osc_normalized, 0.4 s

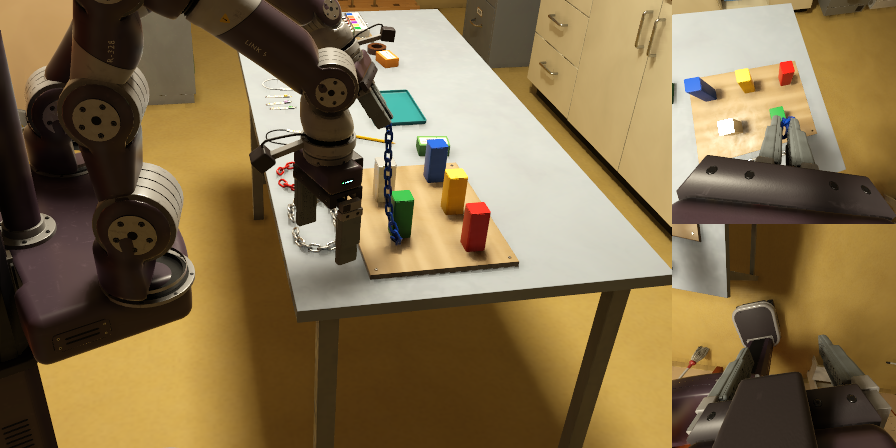R 276 -308 1108, 0 0 -100, 0 -100 0, 94. L 598 16 1068, 41 -40 -82, -70 -71 0, 12. Base. Camera -185 -1045 1706, 45 70 -56, 85 -53 3

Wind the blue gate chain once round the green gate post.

[0.001, 0.002, 0.000, 0.000, 0.000, 0.000, -1.00, 0.318, 0.085, -0.289, 0.005, 0.012, 0.008, 1.00, 0.000, 0.000, 0.000]
